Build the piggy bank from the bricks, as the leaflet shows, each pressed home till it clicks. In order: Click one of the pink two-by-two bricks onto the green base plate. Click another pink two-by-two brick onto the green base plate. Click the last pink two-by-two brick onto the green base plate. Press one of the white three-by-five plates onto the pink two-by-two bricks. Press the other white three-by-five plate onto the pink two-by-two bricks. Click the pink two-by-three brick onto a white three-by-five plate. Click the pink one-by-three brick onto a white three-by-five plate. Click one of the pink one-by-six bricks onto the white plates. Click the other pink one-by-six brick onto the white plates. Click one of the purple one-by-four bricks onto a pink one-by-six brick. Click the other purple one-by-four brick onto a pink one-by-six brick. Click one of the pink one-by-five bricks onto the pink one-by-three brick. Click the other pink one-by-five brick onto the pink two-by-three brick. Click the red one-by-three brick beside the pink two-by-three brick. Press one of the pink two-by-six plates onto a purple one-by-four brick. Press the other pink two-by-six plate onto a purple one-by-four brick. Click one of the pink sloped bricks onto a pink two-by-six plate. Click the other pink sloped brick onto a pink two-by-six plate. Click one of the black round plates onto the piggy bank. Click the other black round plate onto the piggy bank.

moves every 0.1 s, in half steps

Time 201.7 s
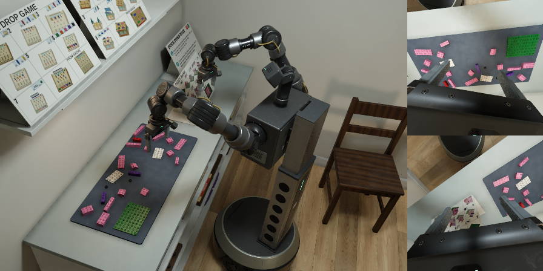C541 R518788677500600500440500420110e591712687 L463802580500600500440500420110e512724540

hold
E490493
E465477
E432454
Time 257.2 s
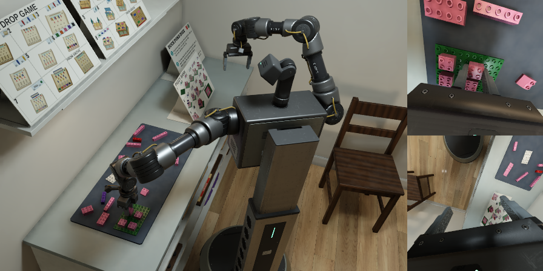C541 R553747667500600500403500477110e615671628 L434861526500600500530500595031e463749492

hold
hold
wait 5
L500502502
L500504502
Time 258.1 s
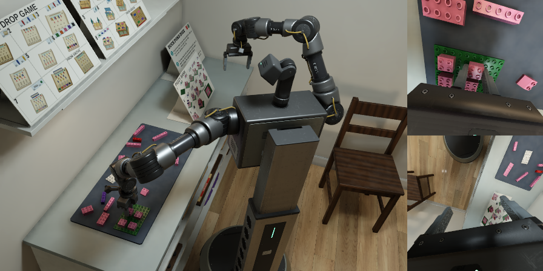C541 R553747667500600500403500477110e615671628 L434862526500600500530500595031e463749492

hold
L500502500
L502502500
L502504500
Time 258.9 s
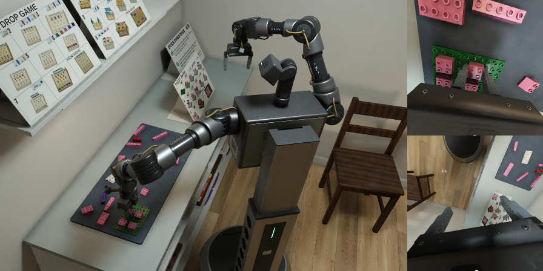C541 R554747667500600500403500477110e615671628 L434863526500600500530500595031e462751492

L500516500
hold
hold
L500508500
L500502500500500498510
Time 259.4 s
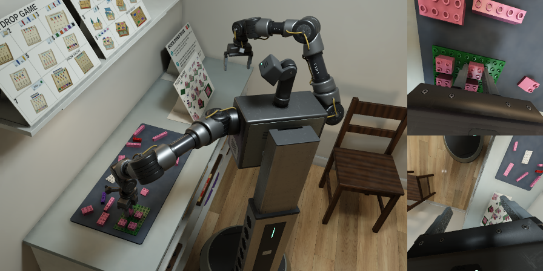C541 R554747667500600500403500477110e615672628 L434863526500600500530500595031e462751492

L500502500500500498509
hold
hold
L500496500
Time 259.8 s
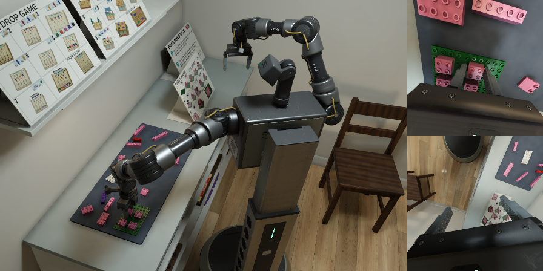C541 R553747667500600500403500477110e615672628 L434864526500600500530500595040e462751493

L500486500
L502474502
L504464510
L505460520500498500513
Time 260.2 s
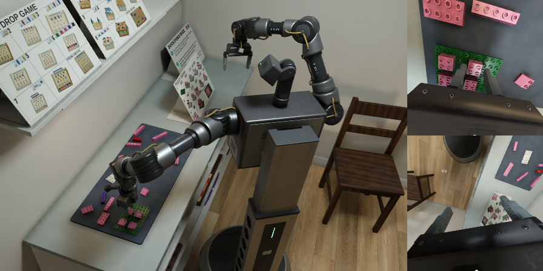C541 R553747667500600500403500477110e615672628 L434859527500600500530500595040e463748492

L509472536
L512488552500498500534e481506517
L515498575500496500500e469514529
L517502589500496500536e456518544
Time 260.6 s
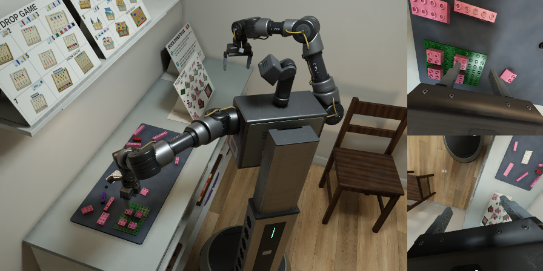C541 R553747667500600500403500477110e615671628 L436855538500600500528500596072e459747495

L520502603500496500500e446520560
L522502609500494500500e441520572
L524500613500494500500e439518584
L524502613500494500500e439514594
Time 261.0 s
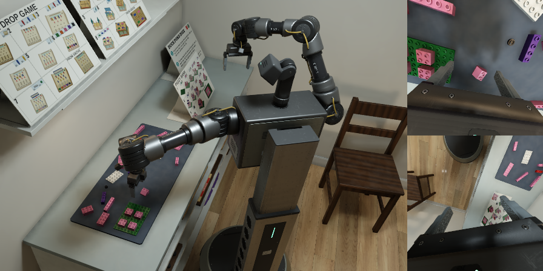C541 R553747667500600500403500477110e615671628 L441855560500600500524500597094e448751510

L524502613500494500500e442514600
L524502611
L524500611500496500500
L524500611500494500500
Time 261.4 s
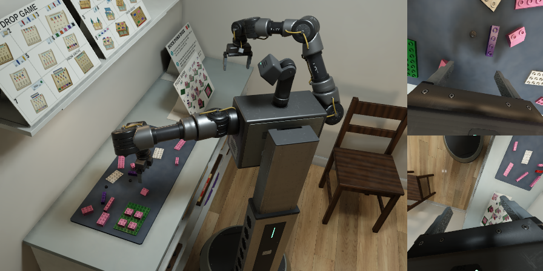C541 R553747667500600500403500477110e615671628 L446856583500600500521500598094e437754532

L524502613500494500500
L524502611500494500500
L524500611502494500500
L524500607e496500614
